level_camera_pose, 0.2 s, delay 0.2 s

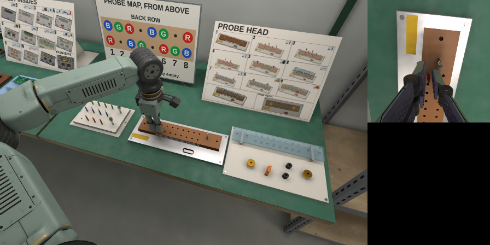R -99 563 450, 0 100 0, 21 0 98, 10. Base. Camera 621, -1 77 63, 100 1 0
R475641362500600500521500598010 B500500500

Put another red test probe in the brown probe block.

R468631364500600500521500598014
